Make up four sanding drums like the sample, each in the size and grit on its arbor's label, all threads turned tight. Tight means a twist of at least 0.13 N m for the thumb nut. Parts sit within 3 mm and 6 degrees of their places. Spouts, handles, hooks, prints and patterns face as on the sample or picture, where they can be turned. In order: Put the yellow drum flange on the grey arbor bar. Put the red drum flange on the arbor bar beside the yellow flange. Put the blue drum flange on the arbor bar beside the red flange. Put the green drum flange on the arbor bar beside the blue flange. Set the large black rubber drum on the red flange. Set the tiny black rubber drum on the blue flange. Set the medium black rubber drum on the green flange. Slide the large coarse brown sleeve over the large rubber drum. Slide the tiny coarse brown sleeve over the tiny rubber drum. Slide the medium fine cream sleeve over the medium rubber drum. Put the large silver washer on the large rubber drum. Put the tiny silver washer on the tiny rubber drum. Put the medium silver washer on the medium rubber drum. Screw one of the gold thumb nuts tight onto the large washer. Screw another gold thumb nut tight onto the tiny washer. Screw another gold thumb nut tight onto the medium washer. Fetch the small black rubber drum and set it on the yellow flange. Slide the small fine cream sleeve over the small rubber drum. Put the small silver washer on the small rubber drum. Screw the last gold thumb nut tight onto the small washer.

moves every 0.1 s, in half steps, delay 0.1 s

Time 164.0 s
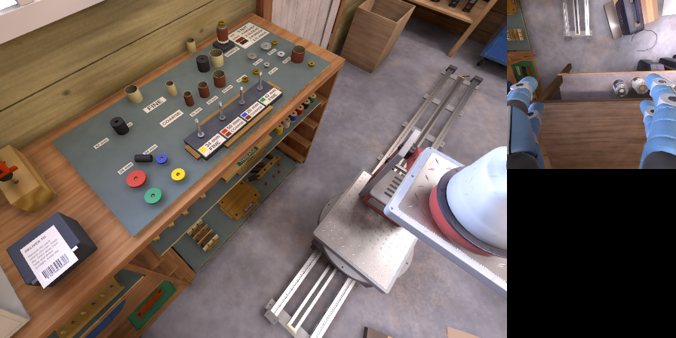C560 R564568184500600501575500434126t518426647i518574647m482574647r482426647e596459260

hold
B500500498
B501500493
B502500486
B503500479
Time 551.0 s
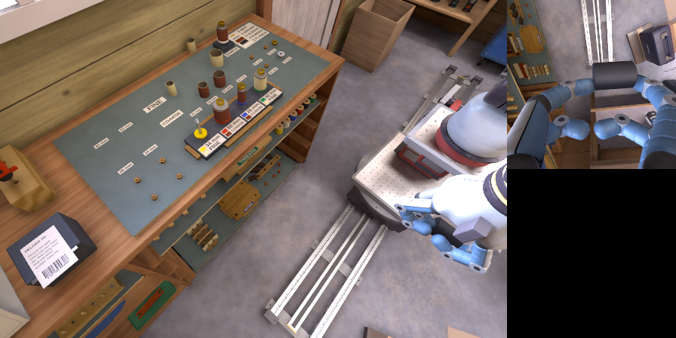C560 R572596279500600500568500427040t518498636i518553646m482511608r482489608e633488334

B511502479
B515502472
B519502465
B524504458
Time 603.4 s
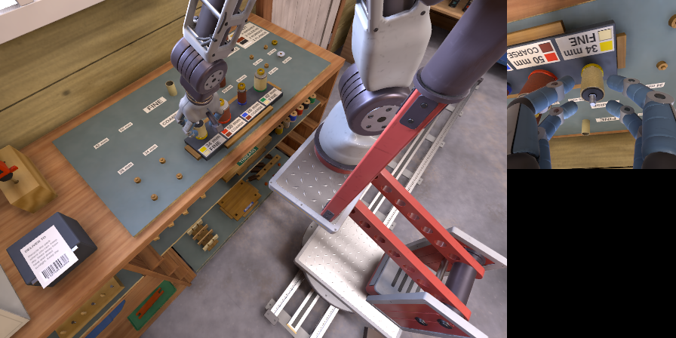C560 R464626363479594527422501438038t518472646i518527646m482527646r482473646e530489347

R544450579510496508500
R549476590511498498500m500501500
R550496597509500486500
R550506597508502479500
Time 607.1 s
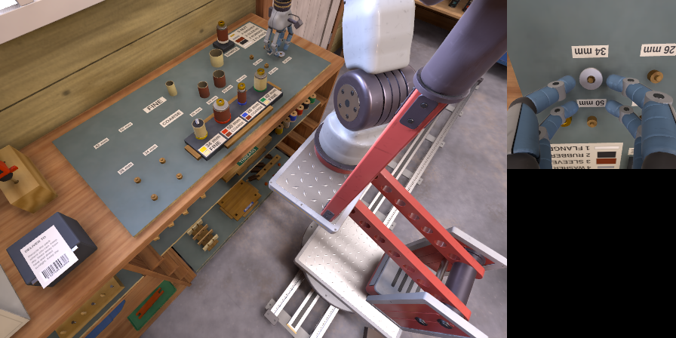C560 R525646473500600499434499425037t518474646i518526646m482526647r482474647e543511416

R500506500
hold
hold
hold
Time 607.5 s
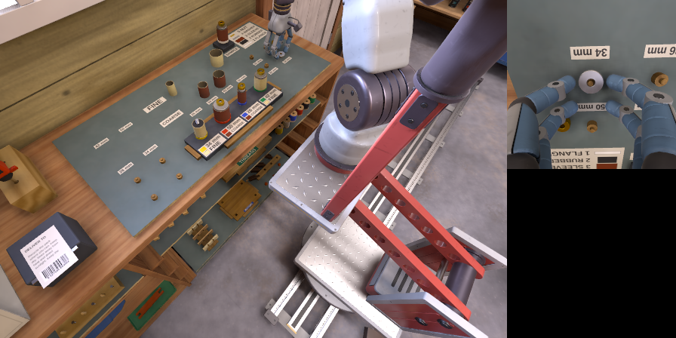C560 R525648473500600499434499425037t518473646i518526646m482526647r482474647e543512417

Rt500503500i500497500m500496500r500504500
Rt500507500i500493500m500493500r500507500
Rt500510500i500490500m500490500r500510500
Rt500511500i500489500m500489500r500511500
Rt500502499i500496498m500497498r500504498
Rt500506497i500488495m500492496r500508496
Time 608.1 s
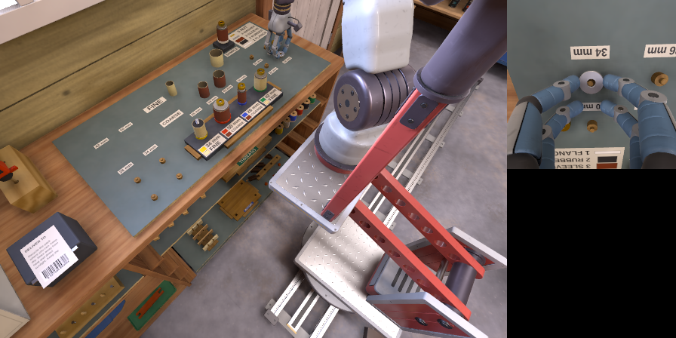C560 R525648473500600499434499425025t518480647i518521647m482517647r482483647e543512417

Rt500511494i500481491m500487493r500513493
hold
R500496500t500515495i500480493m500489496r500511496
R500488500t500515495m500493498
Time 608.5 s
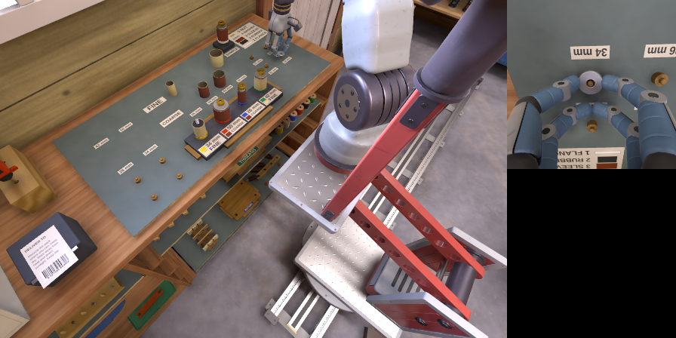C560 R525648473500600499434499425024t518480646i518519646m482506641r482494642e543512417

R500478500
R500468500
R493460493
R486454478
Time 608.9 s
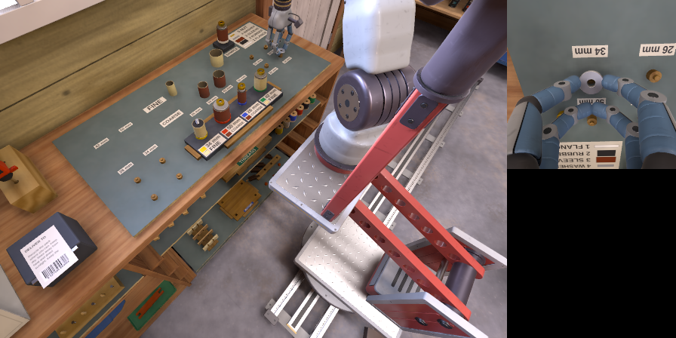C560 R525643473500600499434499425023t518481646i518520646m482506642r482494642e543510415

R471456453
R454462428
R444470411
R440474406
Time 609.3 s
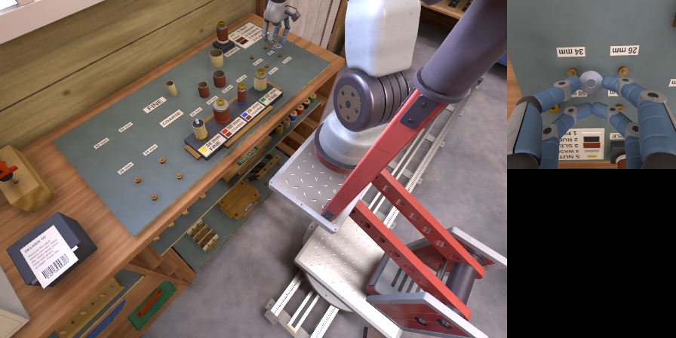C560 R519634464500600499434499425023t518481646i518520646m482506642r482494642e542503405

R440478406
R441480405
R441480405
R440480403
